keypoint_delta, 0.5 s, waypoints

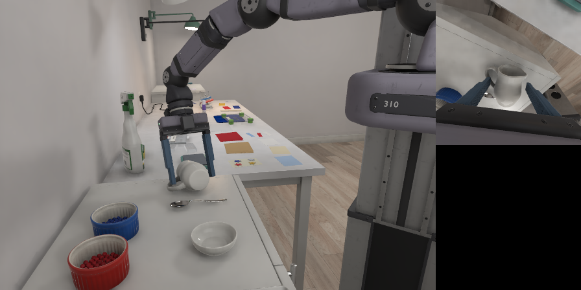R -74 305 717, 16 92 -35, 91 0 42, 100. Camera 338, -1 29 96, 100 2 0

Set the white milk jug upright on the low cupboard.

R500496499534501516467501487
